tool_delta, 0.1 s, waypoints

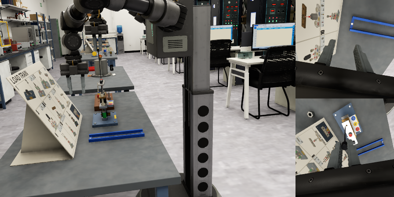R -264 99 1451, -1 100 1, 100 1 -10, 13. L -314 251 1140, 0 100 0, 99 0 12, 42. Base. Camera 1242, -1 25 97, 100 5 0

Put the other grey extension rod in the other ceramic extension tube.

R500501501500500500487 L500500500500500500500 B500500499
